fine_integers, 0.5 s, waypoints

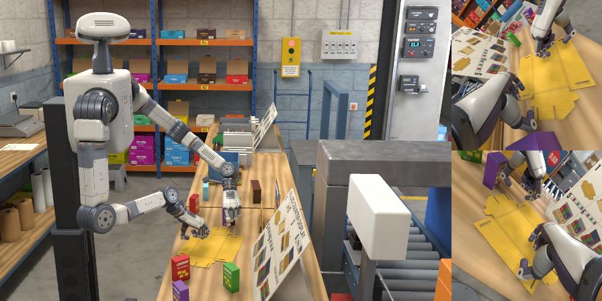R 369 -8 27, 0 0 -100, 100 10 0, 27, tips 16 18 106, 16 76 108, 6 44 74, -10 40 66, -22 39 60. L 497 106 45, 1 -7 -100, -9 99 -7, 33, tips 15 -14 109, 15 -80 110, 6 -44 74, -10 -40 66, -22 -39 60. Base. Camera 500 -1611 890, -1 96 -29, 100 1 1
36864,-781,2662,21112,23245,-16,2695,1587,1780,10624,1613,7588,10762,596,4362,7409,-982,4016,6588,-2151,3914,5998,49672,10608,4509,-1437,31331,-1100,3297,1538,-1375,10913,1533,-7970,10991,602,-4373,7399,-975,-4027,6615,-2156,-3916,5972,0,0,0

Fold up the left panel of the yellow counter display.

36859,-767,2665,21113,23247,-13,2706,1576,1755,10613,1605,7604,10729,597,4364,7421,-983,4015,6592,-2130,3917,6011,49711,10565,3469,-1437,31295,-1054,3326,1529,-1353,10916,1486,-7943,10962,603,-4374,7410,-978,-4043,6621,-2136,-3919,5981,-4,-10,2
